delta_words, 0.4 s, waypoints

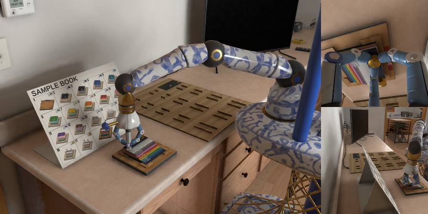R -116 686 1039, 1 100 1, -10 -1 99, 15, tips 0 -16 132, 14 7 132, -13 6 131. Base. Camera 1492, 0 45 89, 100 -1 0

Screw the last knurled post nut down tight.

R left 1 up 1 cw 51 close 15t500508495i490493493m509495493 B500500500
